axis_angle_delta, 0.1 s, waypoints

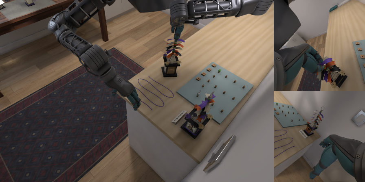R 412 -385 1016, 1 0 -100, 78 63 0, 96, tips 15 -12 123, 21 106 124, 4 106 125, -13 107 122. L 192 11 1062, 0 0 -100, 76 -65 0, 8, tips 15 -35 125, 24 -58 125, 7 -58 126, -10 -41 62. Base. Camera 815 -533 1612, -55 28 -79, 43 90 1

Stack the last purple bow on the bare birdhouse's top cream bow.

right position: 0.0 0.1 0.1; thumb: 0.0 0.0 0.0; ring: 0.0 0.0 0.0
left position: 0.0 0.0 -0.3; rotation: 0.16 0.85 0.49 0.4; gripper: 0.0; thumb: 0.0 -0.4 -0.1; index: 0.0 0.1 -0.1; middle: 0.0 0.2 -0.2; ring: 0.0 0.0 0.0
base: 0.0 0.0 0.0
